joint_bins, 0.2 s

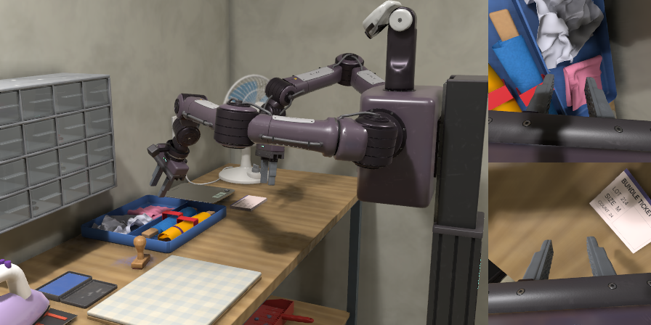R joints 119 43 -116 110 -68 21 -69, 463 -140 925, 0 18 -98, 74 -67 -12, 43. L joints 98 24 -96 70 -66 -12 20, 706 112 943, 51 -6 -86, 77 -40 49, 39. Torso joints 649. Base. Camera -156 1450 1405, 39 -89 -24, -92 -40 -1

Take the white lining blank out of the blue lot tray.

128 128 128 128 128 128 128 100 123 133 135 134 126 121 156 91 128 128 128 128
